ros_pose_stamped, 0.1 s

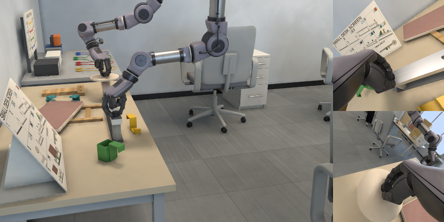R 484 -262 894, -2 -2 -100, -60 80 0, 26, tips 14 27 124, 22 68 125, 5 67 125, -11 40 62, -27 38 56. L 443 273 866, 0 -1 -100, -96 -26 0, 24, tips 16 -28 124, 22 -66 125, 5 -68 125, -11 -40 63, -27 -38 58. Base. Camera 451 1587 1336, -15 -93 -34, -99 16 -1
right_pose: {position: {x: 0.4841, y: -0.2615, z: 0.8945}, orientation: {x: 0.316, y: -0.949, z: 0.005, w: 0.011}}
right_gripper: {position: 0.0257}
right_thumb: {thumb_x: 0.0142, thumb_y: 0.0268, thumb_z: 0.1240}
right_index: {index_x: 0.0223, index_y: 0.0678, index_z: 0.1254}
right_middle: {middle_x: 0.0050, middle_y: 0.0672, middle_z: 0.1250}
right_ring: {ring_x: -0.0114, ring_y: 0.0401, ring_z: 0.0624}
right_little: {little_x: -0.0271, little_y: 0.0376, little_z: 0.0565}
left_pose: {position: {x: 0.4425, y: 0.2728, z: 0.8657}, orientation: {x: 0.795, y: -0.606, z: 0.002, w: 0.003}}
left_gripper: {position: 0.0242}
left_thumb: {thumb_x: 0.0158, thumb_y: -0.0277, thumb_z: 0.1240}
left_index: {index_x: 0.0221, index_y: -0.0658, index_z: 0.1252}
left_middle: {middle_x: 0.0050, middle_y: -0.0681, middle_z: 0.1249}
left_ring: {ring_x: -0.0114, ring_y: -0.0403, ring_z: 0.0633}
left_little: {little_x: -0.0271, little_y: -0.0377, little_z: 0.0575}
base: {forward: 0.0000, left: 0.0000, turn_left: 0.000}

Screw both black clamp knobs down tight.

right_pose: {position: {x: 0.4844, y: -0.2623, z: 0.8944}, orientation: {x: 0.104, y: -0.995, z: 0.003, w: 0.006}}
right_gripper: {position: 0.0105}
right_thumb: {thumb_x: 0.0172, thumb_y: 0.0504, thumb_z: 0.1165}
right_index: {index_x: 0.0213, index_y: 0.0529, index_z: 0.1214}
right_middle: {middle_x: 0.0050, middle_y: 0.0557, middle_z: 0.1205}
right_ring: {ring_x: -0.0114, ring_y: 0.0400, ring_z: 0.0597}
right_little: {little_x: -0.0271, little_y: 0.0376, little_z: 0.0546}
left_pose: {position: {x: 0.4410, y: 0.2734, z: 0.8657}, orientation: {x: 0.623, y: -0.782, z: 0.001, w: 0.005}}
left_gripper: {position: 0.0086}
left_thumb: {thumb_x: 0.0175, thumb_y: -0.0522, thumb_z: 0.1153}
left_index: {index_x: 0.0212, index_y: -0.0540, index_z: 0.1215}
left_middle: {middle_x: 0.0050, middle_y: -0.0564, middle_z: 0.1200}
left_ring: {ring_x: -0.0114, ring_y: -0.0402, ring_z: 0.0604}
left_little: {little_x: -0.0271, little_y: -0.0377, little_z: 0.0559}
